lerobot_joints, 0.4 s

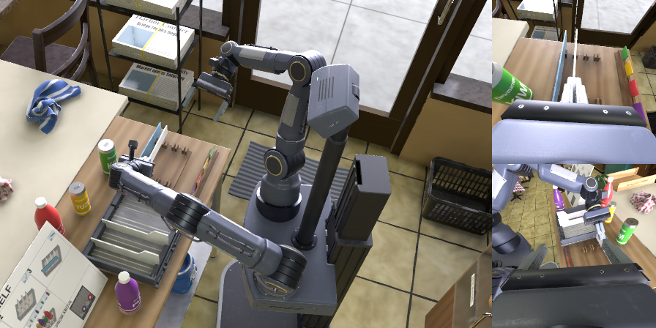R joints 40 -5 -2 105 44 89 66, 353 -296 1104, 39 80 -46, 89 -45 -3, 110. L joints -20 64 10 60 30 56 86, 530 -205 931, -18 -78 -60, -97 23 -1, 3. Torso joints 454. Base. Camera 247 911 2383, -3 -62 -79, -100 -5 8
{"right_j1.pos": 40.0, "right_j2.pos": -5.2, "right_j3.pos": -2.1, "right_j4.pos": 105.2, "right_j5.pos": 44.4, "right_j6.pos": 89.2, "right_j7.pos": 66.2, "right_grip.pos": 100, "left_j1.pos": -20.1, "left_j2.pos": 63.8, "left_j3.pos": 10.5, "left_j4.pos": 60.4, "left_j5.pos": 29.6, "left_j6.pos": 56.4, "left_j7.pos": 86.3, "left_grip.pos": 3, "t1.pos": 454.4, "forward.pos": 0.0, "left.pos": 0.0, "turn_left.pos": 0.0}

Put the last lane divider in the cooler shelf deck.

{"right_j1.pos": 40.0, "right_j2.pos": -5.2, "right_j3.pos": -2.1, "right_j4.pos": 105.2, "right_j5.pos": 44.4, "right_j6.pos": 89.2, "right_j7.pos": 66.3, "right_grip.pos": 100, "left_j1.pos": -19.4, "left_j2.pos": 50.8, "left_j3.pos": 10.0, "left_j4.pos": 78.8, "left_j5.pos": 34.7, "left_j6.pos": 40.9, "left_j7.pos": 90.6, "left_grip.pos": 0, "t1.pos": 454.4, "forward.pos": 0.0, "left.pos": 0.0, "turn_left.pos": 0.0}
